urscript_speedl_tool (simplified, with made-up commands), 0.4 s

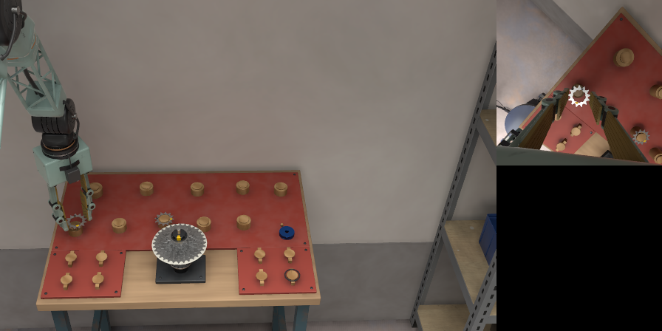R -434 1279 1259, 0 100 0, 80 0 60, 55. Base. Camera 1343, 2 65 76, 100 -3 0

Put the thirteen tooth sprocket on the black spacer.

speedl(in_tool([-0.151, 0.090, -0.111, -0.01, 0.00, 0.18]), a=5)
rq_move(189)
set_base([0.000, 0.000, 0.000])
